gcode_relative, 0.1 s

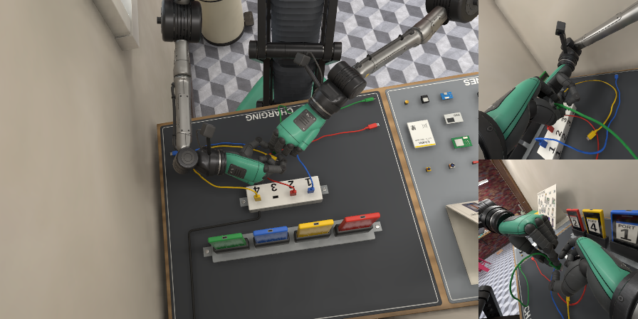R 417 -31 134, -67 57 -48, 64 77 3, 16, tips 17 25 106, 17 69 108, 7 43 73, -10 41 62, -22 40 57. L 415 -30 155, 16 -36 -92, -74 58 -36, 0, tips 15 -36 124, 17 -55 125, 7 -45 63, -10 -42 56, -22 -42 51. Base. Camera 771 2 1021, -34 -13 -93, -10 99 -10

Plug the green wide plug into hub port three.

T1 G91 G1 X5.1 Y-4.4 Z3.7 A0.3 B0.0 C-0.3 S16.1
T1 M100 (ring) 0.0 -0.2 1.1
T2 G91 G1 X0.0 Y0.0 Z0.0 A0.0 B0.0 C0.0 S0.6
